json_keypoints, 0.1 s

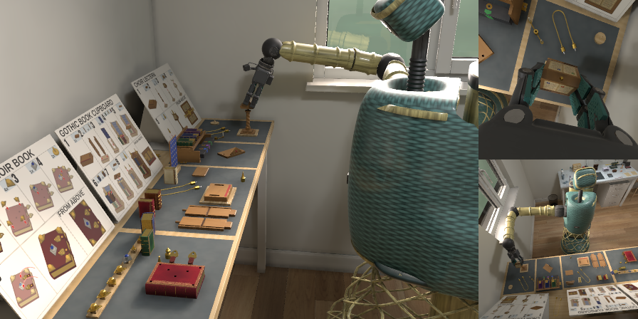R 731 -505 146, 37 9 -93, 26 -97 0, 58. Base. Camera -57 1329 658, 39 -85 -36, -91 -42 -1
{"arm": {"points": [687.2, -516.2, 257.3, 721.0, -467.2, 146.1, 741.0, -542.3, 146.3]}, "base": [0.0, 0.0, 0.000]}

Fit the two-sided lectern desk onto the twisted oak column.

{"arm": {"points": [687.1, -516.0, 251.8, 722.0, -471.1, 140.6, 739.9, -538.1, 140.8]}}
